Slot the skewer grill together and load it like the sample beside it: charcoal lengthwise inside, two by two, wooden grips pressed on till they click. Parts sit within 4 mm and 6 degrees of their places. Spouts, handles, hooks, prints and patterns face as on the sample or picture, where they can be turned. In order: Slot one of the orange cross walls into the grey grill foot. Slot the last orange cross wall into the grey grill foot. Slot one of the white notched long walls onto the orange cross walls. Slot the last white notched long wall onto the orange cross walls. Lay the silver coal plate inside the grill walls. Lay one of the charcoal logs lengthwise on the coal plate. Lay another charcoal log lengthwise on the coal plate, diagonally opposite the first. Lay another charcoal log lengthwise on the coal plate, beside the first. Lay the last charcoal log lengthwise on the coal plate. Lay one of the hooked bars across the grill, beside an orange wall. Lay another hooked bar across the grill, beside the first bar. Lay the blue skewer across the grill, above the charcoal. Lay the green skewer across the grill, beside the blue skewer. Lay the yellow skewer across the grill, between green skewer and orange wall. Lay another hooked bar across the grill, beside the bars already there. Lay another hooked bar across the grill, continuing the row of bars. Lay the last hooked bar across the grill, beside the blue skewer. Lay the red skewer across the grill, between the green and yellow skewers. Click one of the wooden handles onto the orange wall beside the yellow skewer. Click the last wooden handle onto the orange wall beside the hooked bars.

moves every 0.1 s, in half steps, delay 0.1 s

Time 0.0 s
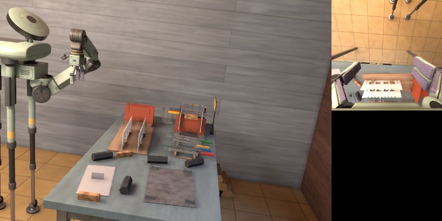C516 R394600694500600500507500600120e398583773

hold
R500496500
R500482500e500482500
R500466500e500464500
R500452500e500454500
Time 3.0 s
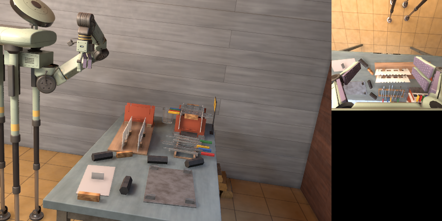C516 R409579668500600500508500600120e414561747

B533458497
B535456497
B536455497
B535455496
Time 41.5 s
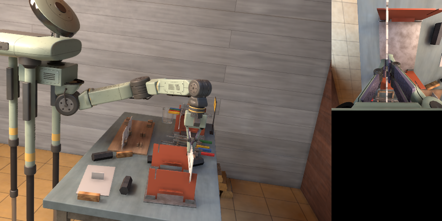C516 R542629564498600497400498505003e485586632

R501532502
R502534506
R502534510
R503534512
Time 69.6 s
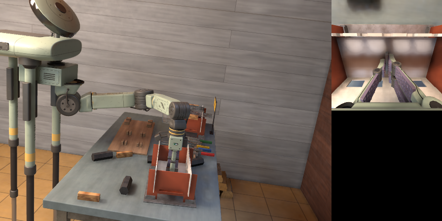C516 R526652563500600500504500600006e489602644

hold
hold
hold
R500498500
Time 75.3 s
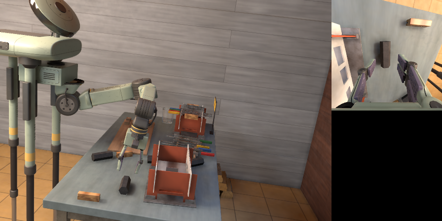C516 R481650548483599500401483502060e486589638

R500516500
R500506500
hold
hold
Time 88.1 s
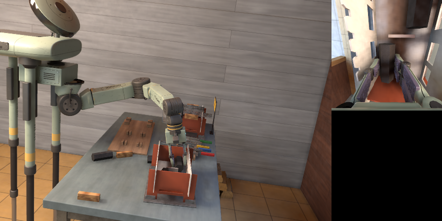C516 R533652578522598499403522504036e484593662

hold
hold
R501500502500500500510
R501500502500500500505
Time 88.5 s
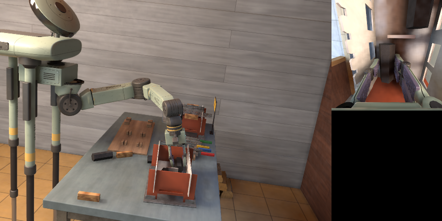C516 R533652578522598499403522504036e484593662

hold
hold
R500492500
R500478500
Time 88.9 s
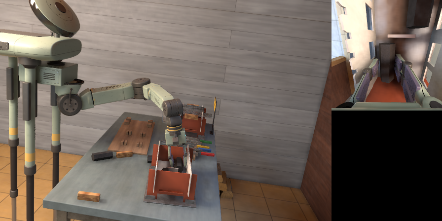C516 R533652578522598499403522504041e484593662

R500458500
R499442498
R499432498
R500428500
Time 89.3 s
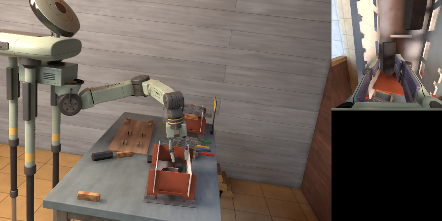C516 R533643578522598499403522504041e483590662

R493428514503512501500
R480430536501534502500
R467444563501554502522
R456470584501570502500
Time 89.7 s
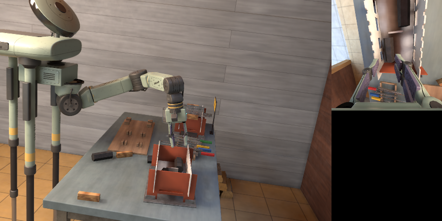C516 R530628583521598496404522520041e480583664

R450498591501576504500e465540608
R449514593501580504500
R451528588501580504500
R454546585503580503500
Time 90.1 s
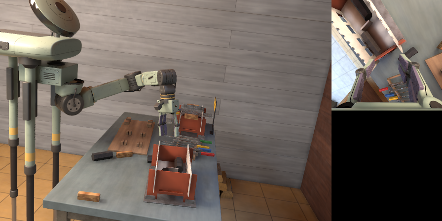C516 R520627602515598486429521567063e473589686

R461566571503578503500
R471582552503576503500
R480588531503564503500
R490582517503544503500
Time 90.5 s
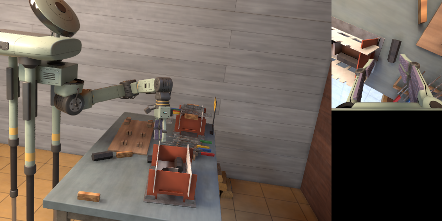C516 R513641615505598482475518595063e466604700

R494564507503524501500
R498542501
R500524500
hold
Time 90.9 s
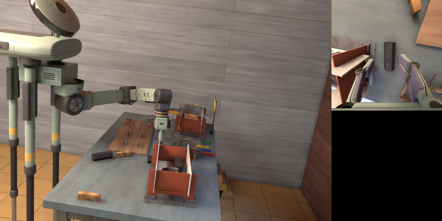C516 R512653616502599483490517598063e465612702

R500502500
hold
hold
R500512500500500500492
R502526499
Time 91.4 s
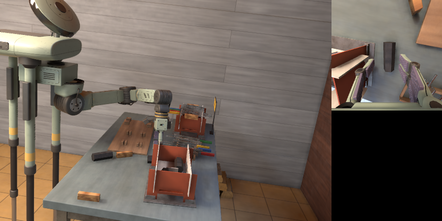C516 R512654617502599483490517598063e465613702

R502542499
R500546500
R498538501
R500526500500500500474
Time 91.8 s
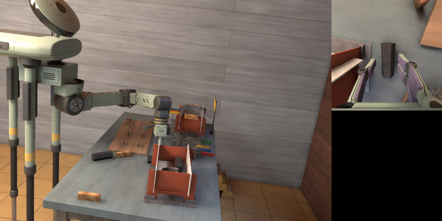C516 R512663616502599483490517598055e464617703

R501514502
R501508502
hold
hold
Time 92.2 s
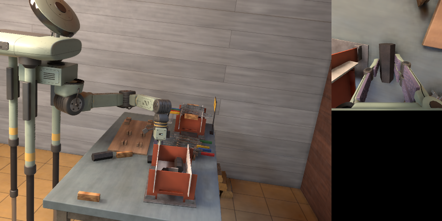C516 R512665617502599483490517598037e464619703

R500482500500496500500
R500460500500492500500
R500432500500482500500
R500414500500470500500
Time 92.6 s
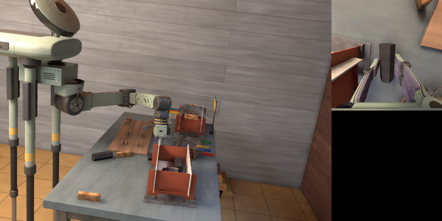C516 R512660617503599483485517597037e464616703

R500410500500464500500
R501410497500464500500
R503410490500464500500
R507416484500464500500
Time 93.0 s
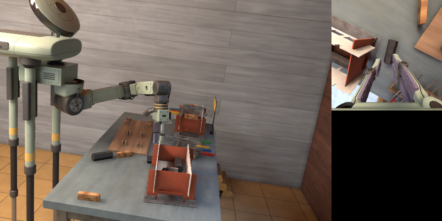C516 R512641616507599484461517591029e464605702

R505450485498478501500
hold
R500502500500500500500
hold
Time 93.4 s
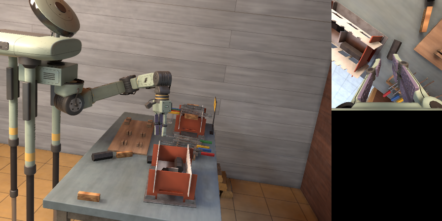C516 R513632614509598485449518584029e465597699

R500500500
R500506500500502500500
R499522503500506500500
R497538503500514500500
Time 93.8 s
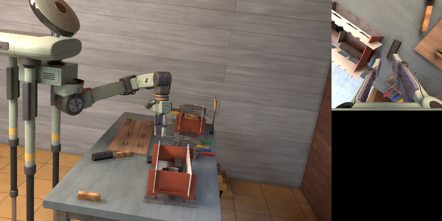C516 R513633614509598485450517585029e465597699

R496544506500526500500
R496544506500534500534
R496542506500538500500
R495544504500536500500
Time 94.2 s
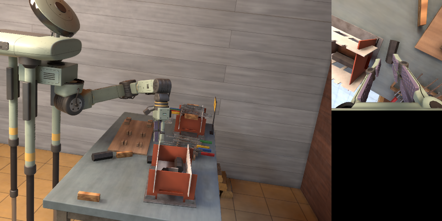C516 R512642615506598484468517593032e465604701

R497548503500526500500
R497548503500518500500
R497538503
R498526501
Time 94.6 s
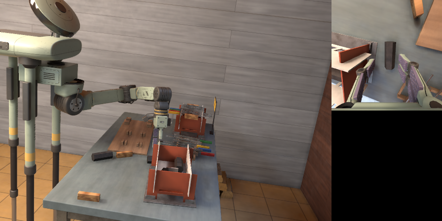C516 R511652616503598483485517597063e465611702

R500512500
hold
hold
R502512499500500500492
R502526499
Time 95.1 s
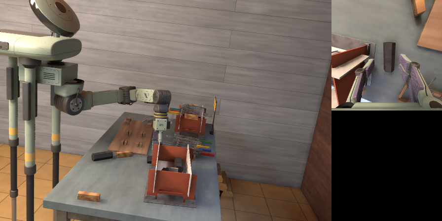C516 R511654616503598483485517597063e464613703

R502540499
R503546501
R500538500
R500526500500500500474
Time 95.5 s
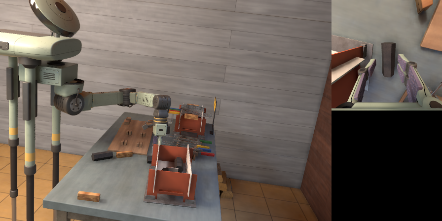C516 R512661616503598483485517597055e464616703

R500514500
R501508502
hold
hold
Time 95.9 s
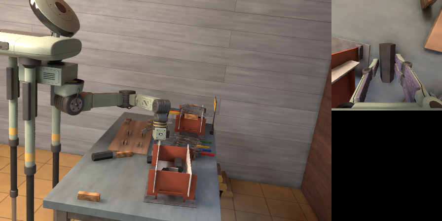C516 R512665616503599483485517597037e464618703

hold
R499480498500496500500
R500456500500490500500
R500426500500480500500
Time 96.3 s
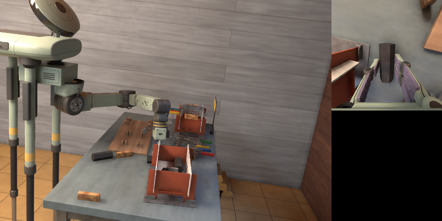C516 R512664616503598483484517597036e464618703

R500408500501468502500
R502398499500462500500
R501398497500460500500
R506400483500460500500
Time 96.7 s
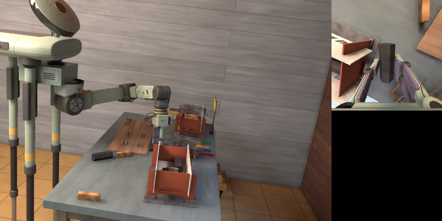C516 R512647616506599484465517592036e464607702

R511410463500460500500
R517434440500462500500
R523450422500460500500
R526466408500460500500
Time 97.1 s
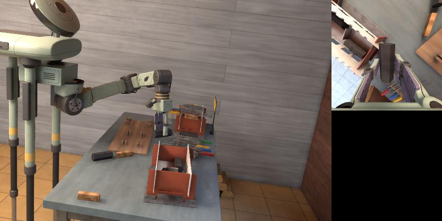C516 R514628609510599487440517578036e468593695

R529480405499460498500
R530486402499460498500
R528490403499462498500
R528490403499462498500
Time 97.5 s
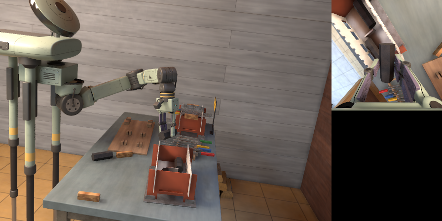C516 R520623589513599490420516557036e476584676

R529492405499460498500
R530490402499460498500
R528492403499462496500
R528496403499462496500
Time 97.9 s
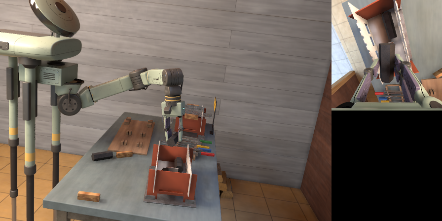C516 R526621569515599495407516532036e481580653

R527504410499464498500
R523520427499472498500
R517536446499482498500
R510538472
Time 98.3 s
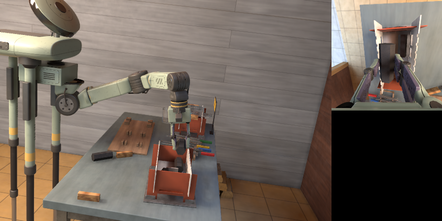C516 R531622550517599499402517508036e482580631

R503532492
R501516502
hold
hold
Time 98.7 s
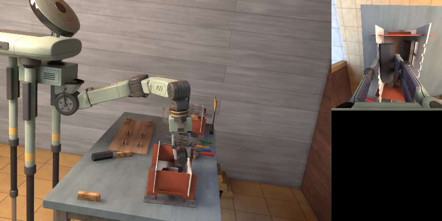C516 R532628547517598499402517504036e483583628

hold
R499518503500498500500
R499542503
R501566502
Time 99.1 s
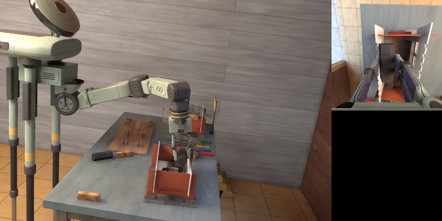C516 R532631547517598499402517504036e483583628

R500578500
R500576500
R500568500
R500548500
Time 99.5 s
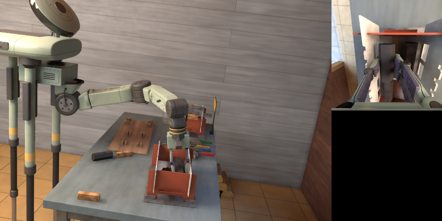C516 R532646547517598499402517504036e486590630

R498532501
R500514500
R500504500
hold
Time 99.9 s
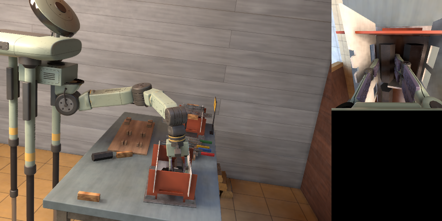C516 R532652547517598499402517504036e487594631

hold
R500500500500500500510
R500500500500500500505
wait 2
R500492500
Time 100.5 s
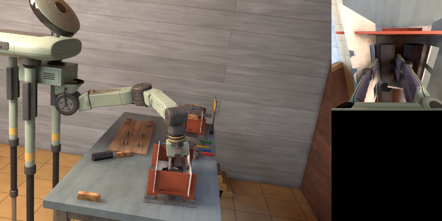C516 R532652547517598499402517504041e487594631

R500478500
R500458500
R500442500
R500432500
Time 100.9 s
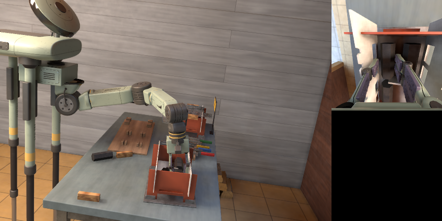C516 R532648547517598499402517504041e486592631

R500428500
R487430511499504503500
R464430527496512506500
R439446548495520509521
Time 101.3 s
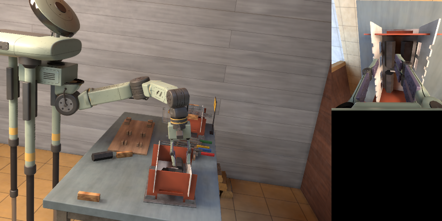C516 R531633547517599499402517505041e484585630

R419474562494526511500e499496600
R409500570494528513500
R408512573494530513500
R408516571495530515500
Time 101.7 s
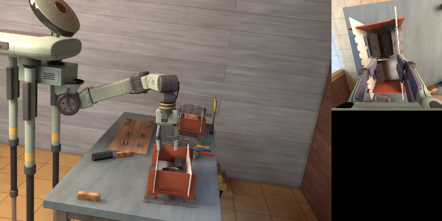C516 R515626559510599492403511521056e483583649

R405518574496530517500
R407518574498528516500
R408516571498528516500
R406516572498530516500
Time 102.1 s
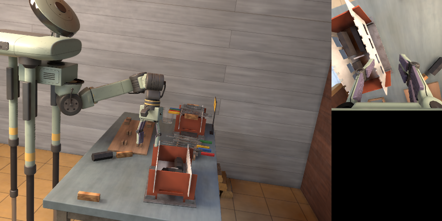C516 R496629575499599487409504541062e480587669

R405518574498530516500
R407518574500530517500
R406516572500530517500
R408520571500530517500
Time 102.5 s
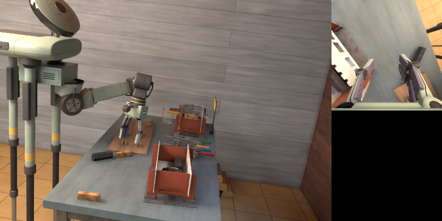C516 R477633590486598487419496559062e475595685

R407524574500530517500
R413536569502528516500
R419550562504528516500
R436562549503524514500e469526540
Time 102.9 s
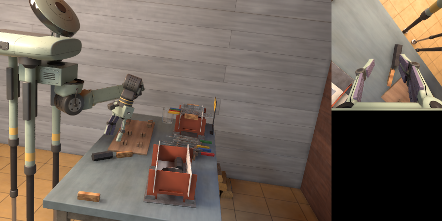C516 R458638605474596491434489574062e469604697

R461566531502516510500e474512527
R479560517502510506500e487518516
R493542505501504504500e498522505
R498526501
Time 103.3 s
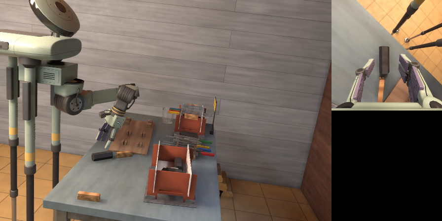C516 R448651612467594497445483582062e464610703

hold
hold
hold
hold
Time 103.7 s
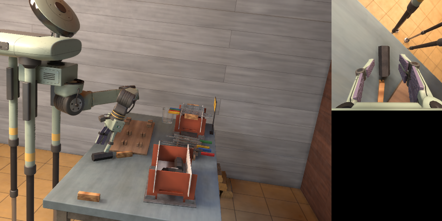C516 R448654612466594497446483582062e464612703

R502512499500500500493
R502524499
R502534499
R501538502
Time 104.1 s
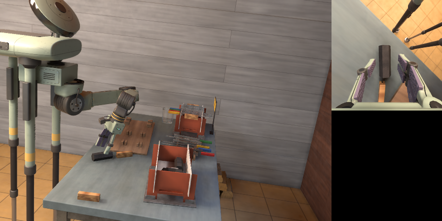C516 R448657612466594497446483582055e464613703

R501532502
R500522500500500500474
R499512498
R500508500
